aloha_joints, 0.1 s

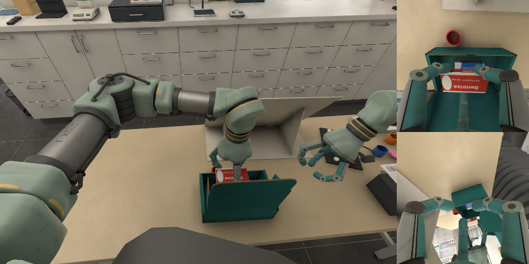R joints 96 47 -112 85 -76 82 32, 494 -223 138, -22 45 -86, -82 39 42, 36, tips 0 -26 133, 23 13 132, -22 13 132. L joints 84 14 -91 101 -129 108 9, 445 0 121, -3 0 -100, 73 -68 -2, 60, tips 0 32 145, 29 -17 145, -43 -22 147. Torso joints 435. Base. Camera 106 17 622, 68 16 -72, 23 -97 0
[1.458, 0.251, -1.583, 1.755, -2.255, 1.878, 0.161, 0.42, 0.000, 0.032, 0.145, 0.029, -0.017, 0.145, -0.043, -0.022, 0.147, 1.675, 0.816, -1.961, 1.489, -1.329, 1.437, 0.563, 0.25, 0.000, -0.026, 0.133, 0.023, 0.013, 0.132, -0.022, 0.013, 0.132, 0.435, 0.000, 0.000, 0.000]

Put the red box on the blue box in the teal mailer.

[1.439, 0.196, -1.587, 1.766, -2.273, 1.877, 0.220, 0.32, -0.001, 0.027, 0.144, 0.018, -0.021, 0.143, -0.017, -0.009, 0.140, 1.675, 0.815, -1.960, 1.490, -1.329, 1.436, 0.566, 0.25, 0.000, -0.026, 0.133, 0.022, 0.013, 0.132, -0.022, 0.013, 0.133, 0.435, 0.000, 0.000, 0.000]
